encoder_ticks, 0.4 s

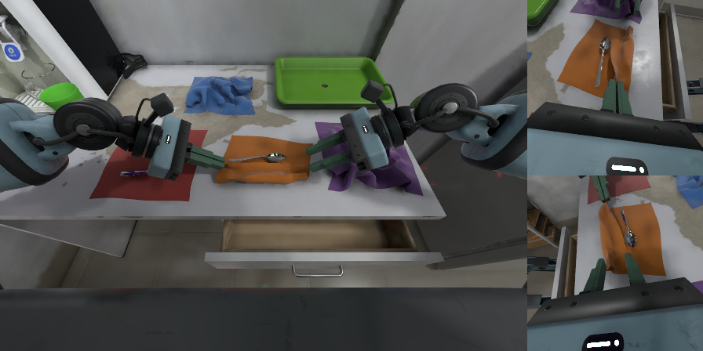R joints 115 58 -83 116 -60 47 -48, 481 -108 179, 0 81 -59, 100 0 0, 34. L joints 115 58 -85 121 -72 41 -43, 477 98 168, 9 -79 -61, -99 -1 -12, 2. Torso joints 239. Base. Head 0 57. Camera 234 0 496, 54 0 -84, 0 -100 0
3355,2709,1100,3365,1362,2579,1499,34,3357,2711,1079,3421,1226,2518,1561,2,239,0,0,2048,2047,2701

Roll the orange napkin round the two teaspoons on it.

3355,2709,1100,3365,1362,2579,1499,34,3360,2715,1079,3430,1218,2515,1567,0,239,0,0,2048,2045,2699
